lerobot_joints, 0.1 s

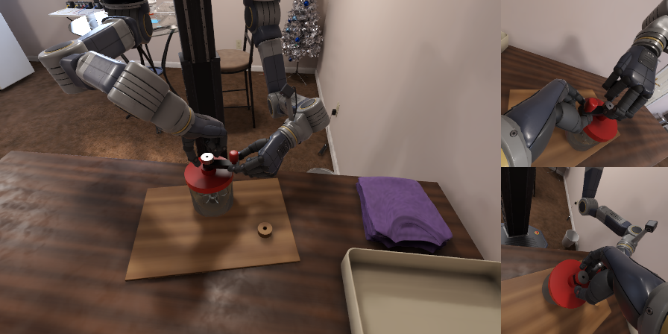R joints 18 88 -79 46 118 -99 -90, 544 -80 174, 0 0 -100, -54 84 0, 36, tips 15 21 124, 24 72 125, 6 73 125, -10 41 66, -21 39 60. L joints 8 37 -14 74 71 -72 13, 565 -20 152, -30 -86 -41, -95 33 0, 7, tips 15 -32 124, 15 -62 125, 6 -45 63, -10 -43 56, -22 -42 51. Torso joints 595. Base. Camera 1004 -111 556, -70 21 -68, 29 96 0
{"right_j1.pos": 18.2, "right_j2.pos": 88.5, "right_j3.pos": -78.5, "right_j4.pos": 46.4, "right_j5.pos": 118.0, "right_j6.pos": -98.6, "right_j7.pos": -89.7, "right_grip.pos": 38, "right_thumb_x.pos": 15.0, "right_thumb_y.pos": 21.0, "right_thumb_z.pos": 123.8, "right_index_x.pos": 23.6, "right_index_y.pos": 72.1, "right_index_z.pos": 124.8, "right_middle_x.pos": 6.2, "right_middle_y.pos": 72.6, "right_middle_z.pos": 125.1, "right_ring_x.pos": -9.9, "right_ring_y.pos": 40.6, "right_ring_z.pos": 66.1, "right_little_x.pos": -21.5, "right_little_y.pos": 38.7, "right_little_z.pos": 59.6, "left_j1.pos": 7.9, "left_j2.pos": 37.2, "left_j3.pos": -14.3, "left_j4.pos": 73.5, "left_j5.pos": 71.1, "left_j6.pos": -72.5, "left_j7.pos": 13.4, "left_grip.pos": 7, "left_thumb_x.pos": 14.5, "left_thumb_y.pos": -31.6, "left_thumb_z.pos": 123.7, "left_index_x.pos": 15.4, "left_index_y.pos": -61.5, "left_index_z.pos": 125.0, "left_middle_x.pos": 6.4, "left_middle_y.pos": -45.1, "left_middle_z.pos": 62.6, "left_ring_x.pos": -10.2, "left_ring_y.pos": -43.4, "left_ring_z.pos": 56.2, "left_little_x.pos": -21.9, "left_little_y.pos": -41.6, "left_little_z.pos": 51.1, "t1.pos": 594.8, "forward.pos": 0.0, "left.pos": 0.0, "turn_left.pos": 0.0}

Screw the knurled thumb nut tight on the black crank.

{"right_j1.pos": 18.1, "right_j2.pos": 88.5, "right_j3.pos": -78.6, "right_j4.pos": 46.4, "right_j5.pos": 118.0, "right_j6.pos": -98.5, "right_j7.pos": -89.5, "right_grip.pos": 24, "right_thumb_x.pos": 15.0, "right_thumb_y.pos": 28.2, "right_thumb_z.pos": 123.8, "right_index_x.pos": 23.6, "right_index_y.pos": 67.1, "right_index_z.pos": 124.8, "right_middle_x.pos": 6.2, "right_middle_y.pos": 68.2, "right_middle_z.pos": 125.1, "right_ring_x.pos": -9.9, "right_ring_y.pos": 40.7, "right_ring_z.pos": 66.1, "right_little_x.pos": -21.3, "right_little_y.pos": 38.7, "right_little_z.pos": 59.6, "left_j1.pos": 7.9, "left_j2.pos": 37.2, "left_j3.pos": -14.3, "left_j4.pos": 73.5, "left_j5.pos": 71.1, "left_j6.pos": -72.5, "left_j7.pos": 13.3, "left_grip.pos": 0, "left_thumb_x.pos": 18.8, "left_thumb_y.pos": -68.6, "left_thumb_z.pos": 105.7, "left_index_x.pos": 24.3, "left_index_y.pos": -21.9, "left_index_z.pos": 101.2, "left_middle_x.pos": 6.4, "left_middle_y.pos": -45.1, "left_middle_z.pos": 62.6, "left_ring_x.pos": -10.5, "left_ring_y.pos": -42.8, "left_ring_z.pos": 56.0, "left_little_x.pos": -21.5, "left_little_y.pos": -41.6, "left_little_z.pos": 51.0, "t1.pos": 594.8, "forward.pos": -0.1, "left.pos": 0.2, "turn_left.pos": 0.0}
